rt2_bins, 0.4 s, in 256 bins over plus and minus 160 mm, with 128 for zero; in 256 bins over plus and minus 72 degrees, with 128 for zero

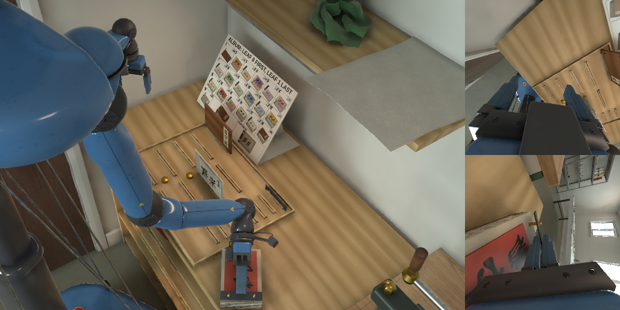R 155 -512 864, -83 -40 -39, -35 -17 92, 7. L 596 124 1026, 0 0 -100, 26 -96 0, 94. Base. Camera -505 -810 2136, 62 31 -72, 46 -89 1

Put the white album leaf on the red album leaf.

0 177 141 141 130 96 113 221 128 128 128 128 128 128 0 128 128 128
